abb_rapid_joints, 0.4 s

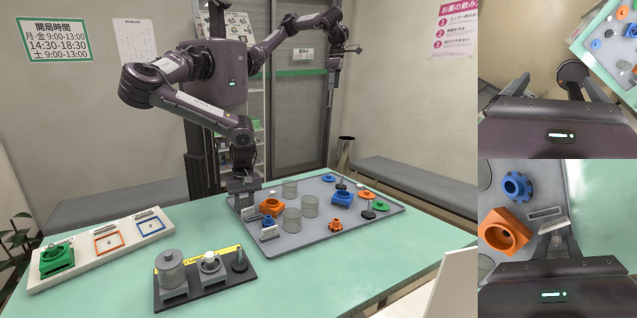R joints 60 71 -95 112 -61 -21 -11, 342 -311 20, 0 0 -100, -69 -72 0, 35. L joints 145 42 -137 100 -80 36 134, 483 285 377, 0 0 -100, 0 -100 0, 110. Torso joints 845. Base. Camera 698 -882 452, -51 79 -35, 85 53 -5
T_ROB_R: MoveAbsJ [59.5,71.3,-95.1,112.0,-60.6,-21.2,-10.7], vmax, fine, tool0;
T_ROB_R: g_MoveTo 34.7;
T_ROB_L: MoveAbsJ [144.8,42.5,-136.6,99.8,-79.9,35.9,134.4], vmax, fine, tool0;
T_ROB_L: g_MoveTo 110.0;
Set_torso [845.4];
Set_base [0.0,0.0,0.0];

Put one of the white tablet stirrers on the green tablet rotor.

T_ROB_R: MoveAbsJ [59.5,71.3,-95.1,112.0,-60.6,-21.2,-10.8], vmax, fine, tool0;
T_ROB_R: g_MoveTo 10.7;
Set_base [0.0,0.2,0.0];
